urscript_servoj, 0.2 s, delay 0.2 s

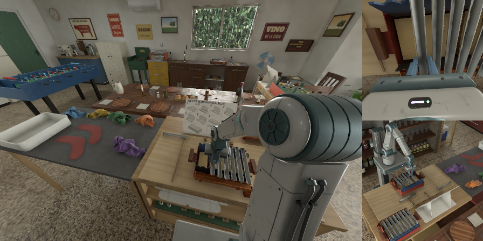R joints -4 13 8 127 -5 35 17, 451 73 144, 8 0 -100, -3 -100 0, 23. Torso joints 519. Base. Camera 10 167 726, 79 16 -59, 20 -98 0
servoj([-0.0661, 0.2352, 0.1403, 2.2099, -0.0840, 0.6180, 0.2930])
rq_move(201)
set_torso([0.519])
set_base([0.000, 0.000, 0.0000])

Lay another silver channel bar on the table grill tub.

servoj([-0.0650, 0.2504, 0.1362, 2.2225, -0.0895, 0.5884, 0.2935])
rq_move(231)
set_base([0.000, 0.000, -0.0001])
